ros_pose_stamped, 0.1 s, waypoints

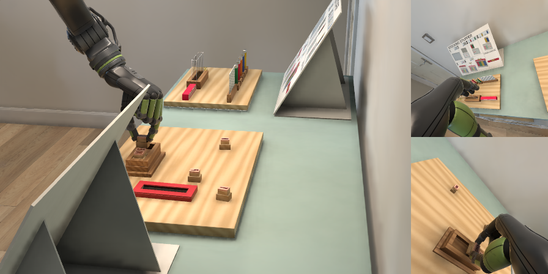R 343 -405 84, -7 -18 -98, 84 -54 4, 6, tips 16 31 124, 16 59 126, 6 45 63, -10 43 55, -22 42 51. L 425 -37 312, 0 0 -100, -100 0 0, 96, tips 15 12 123, 21 -106 124, 4 -106 125, -13 -107 122, -28 -104 102. Base. Camera 1 -1629 530, 34 88 -34, 93 -36 0
right_pose: {position: {x: 0.3435, y: -0.4047, z: 0.0844}, orientation: {x: 0.873, y: 0.477, z: -0.076, w: 0.064}}
right_gripper: {position: 0.0061}
right_thumb: {thumb_x: 0.0159, thumb_y: 0.0306, thumb_z: 0.1242}
right_index: {index_x: 0.0161, index_y: 0.0587, index_z: 0.1258}
right_middle: {middle_x: 0.0064, middle_y: 0.0449, middle_z: 0.0628}
right_ring: {ring_x: -0.0101, ring_y: 0.0434, ring_z: 0.0555}
right_little: {little_x: -0.0219, little_y: 0.0416, little_z: 0.0511}
left_pose: {position: {x: 0.4252, y: -0.0369, z: 0.3121}, orientation: {x: 0.708, y: -0.707, z: -0.001, w: 0.000}}
left_gripper: {position: 0.0960}
left_thumb: {thumb_x: 0.0150, thumb_y: 0.0120, thumb_z: 0.1231}
left_index: {index_x: 0.0211, index_y: -0.1057, index_z: 0.1242}
left_middle: {middle_x: 0.0040, middle_y: -0.1062, middle_z: 0.1253}
left_ring: {ring_x: -0.0125, ring_y: -0.1069, ring_z: 0.1215}
left_little: {little_x: -0.0281, little_y: -0.1044, little_z: 0.1022}
base: {forward: 0.0000, left: 0.0000, turn_left: 0.000}

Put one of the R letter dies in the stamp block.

right_pose: {position: {x: 0.3439, y: -0.4047, z: 0.0791}, orientation: {x: 0.869, y: 0.485, z: -0.076, w: 0.064}}
right_gripper: {position: 0.0000}
right_thumb: {thumb_x: 0.0172, thumb_y: 0.0417, thumb_z: 0.1212}
right_index: {index_x: 0.0177, index_y: 0.0475, index_z: 0.1223}
right_middle: {middle_x: 0.0064, middle_y: 0.0449, middle_z: 0.0627}
right_ring: {ring_x: -0.0103, ring_y: 0.0437, ring_z: 0.0552}
right_little: {little_x: -0.0213, little_y: 0.0409, little_z: 0.0512}
left_pose: {position: {x: 0.4257, y: -0.0362, z: 0.3120}, orientation: {x: 0.708, y: -0.707, z: -0.001, w: 0.000}}
base: {forward: -0.0003, left: -0.0003, turn_left: 0.000}
